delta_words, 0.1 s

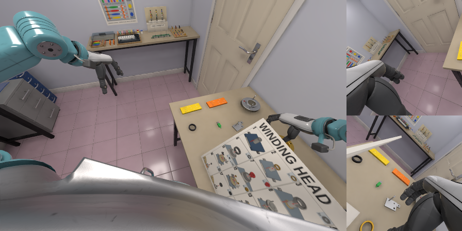R 429 444 226, 0 100 0, -25 0 97, 61, tips 15 9 125, 24 85 126, 6 85 125. L -246 304 385, 0 100 0, -24 0 -97, 96, tips 15 12 123, 21 -106 124, 4 -106 125. Base. Head 14 55. Camera 666, 0 82 58, 100 0 0

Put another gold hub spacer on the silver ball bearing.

R left 1 down 45 away 4 ccw 9 open 1t499499500i500500500m501500500 L right 0
